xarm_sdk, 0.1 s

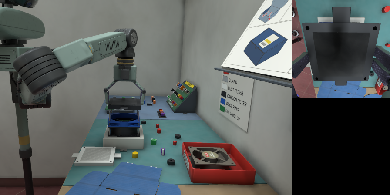R 569 -20 158, 0 0 -100, 100 1 0, 119. Base. Camera 592 -880 366, 7 98 -21, 100 -6 3
arm.set_servo_cartesian([568.7, -19.8, 157.9, 179.9, 0.0, 90.6])
arm.set_gripper_position(845)
base.move(0.0, 0.0, 0.0)

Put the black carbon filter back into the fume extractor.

arm.set_servo_cartesian([568.7, -19.8, 149.9, 179.9, 0.0, 90.5])
arm.set_gripper_position(779)
